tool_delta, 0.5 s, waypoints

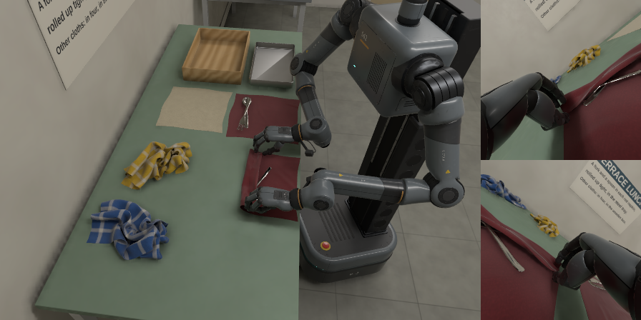R 85 939 921, -50 86 6, -86 -50 12, 18, tips 17 30 123, 25 65 125, 6 64 125, -13 40 66. L 55 937 665, -50 87 6, 86 50 -12, 19, tips 17 -29 123, 25 -64 124, 6 -65 124, -13 -40 67. Base. Camera 963, 1 73 68, 100 -1 0

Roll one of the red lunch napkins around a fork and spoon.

R494497496503500500503t499497500i500500500m500500500r500500499 L494503496497500500498t500499500i500501500m500500500r500500500 B500500500
